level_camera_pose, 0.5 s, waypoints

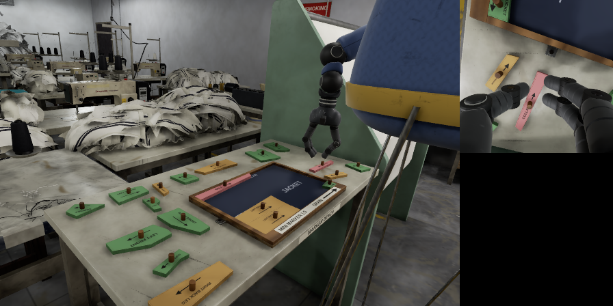R 361 343 1034, -1 100 0, -89 0 46, 20, tips 0 -22 177, 15 21 178, -15 20 178. Base. Camera 427, 2 33 94, 100 -5 0
R590586508499600500411500546020t500500500i500500500m500500500 B500500500

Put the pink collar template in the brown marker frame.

R601591523499600500413499550020t500500499
